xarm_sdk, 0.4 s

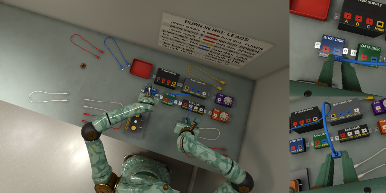R 552 -53 275, 57 0 -82, -1 -100 0, 16. L 648 166 162, 44 0 -90, -1 -100 0, 16. Base. Camera 424 142 1272, 18 5 -98, 30 -95 1
right.set_servo_cartesian([552.1, -52.6, 275.1, -179.8, -34.5, -0.6])
right.set_gripper_position(122)
left.set_servo_cartesian([648.4, 165.9, 162.0, -180.0, -26.3, -0.5])
left.set_gripper_position(122)
base.move(0.0, 0.0, 0.0)

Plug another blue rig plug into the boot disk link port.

right.set_servo_cartesian([552.0, -52.8, 275.2, -179.8, -34.5, -0.6])
right.set_gripper_position(0)
left.set_servo_cartesian([648.8, 164.0, 97.5, -179.9, -26.3, -1.0])
left.set_gripper_position(0)
